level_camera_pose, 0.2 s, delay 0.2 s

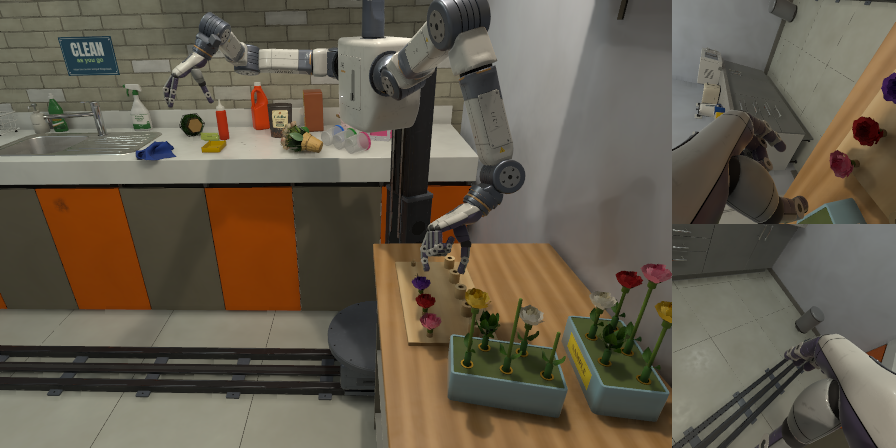R -446 230 1307, 0 100 0, -92 0 -39, 96, tips 15 -12 123, 21 106 124, 4 106 125, -13 107 122, -28 104 102. L 218 487 759, -8 88 -47, 98 0 -17, 36, tips 15 -11 124, 15 -83 126, 6 -43 74, -10 -40 66, -22 -39 60. Camera 670, -1 45 89, 100 2 0
R388558577500600500408500461096t500500500i500500500m500500500r500500500l500500500 L554622440492588453598500483036t500500500i500500500m500500500r500500500l500500500

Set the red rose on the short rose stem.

L552636457486588455596500472036
